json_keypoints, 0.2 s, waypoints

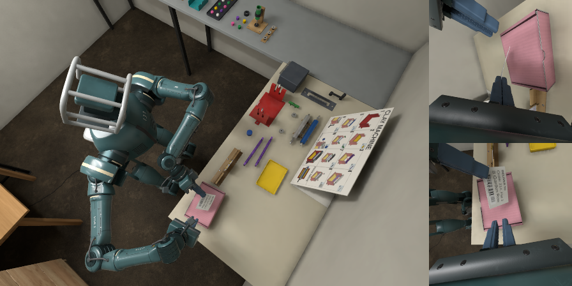R 467 -263 980, 7 50 -86, 99 -10 3, 10. L 464 -151 1000, 74 -26 -63, -44 52 -73, 0. Base. Camera 605 -221 1949, -17 29 -94, 93 35 -6
{"right": {"points": [458.1, -322.5, 1083.7, 452.0, -261.0, 979.8, 481.9, -264.1, 980.6]}, "left": {"points": [375.8, -119.9, 1075.1, 459.7, -145.8, 992.6, 468.5, -156.1, 1007.3]}, "base": [0.0, 0.0, 0.000]}

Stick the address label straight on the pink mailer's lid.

{"right": {"points": [458.0, -322.4, 1083.8, 452.0, -260.8, 979.9, 481.8, -263.9, 980.6]}, "left": {"points": [371.0, -137.3, 1067.6, 454.9, -162.8, 985.2, 463.9, -173.1, 1000.0]}}
